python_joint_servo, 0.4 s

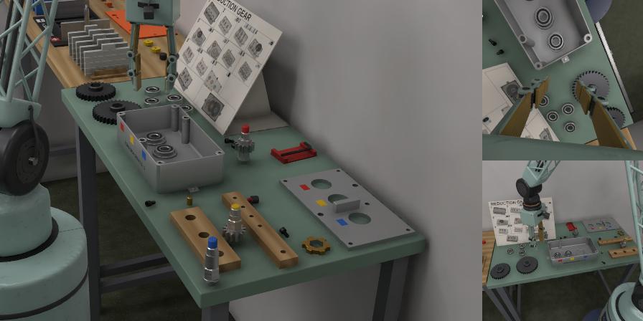R joints 46 21 118 -1 42 -11, 454 -442 118, -2 1 -100, 57 82 0, 69. Torso joints 26. Base. Camera -1310 152 869, 80 -39 -46, -41 -91 5
arm.servo_j([0.803, 0.372, 2.058, -0.011, 0.731, -0.187])
arm.gripper.move(0.069)
torso.move(0.026)
base.move(0.000, 0.000, 0.000)

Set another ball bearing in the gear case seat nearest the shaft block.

arm.servo_j([0.748, 0.494, 1.941, 0.002, 0.706, 0.062])
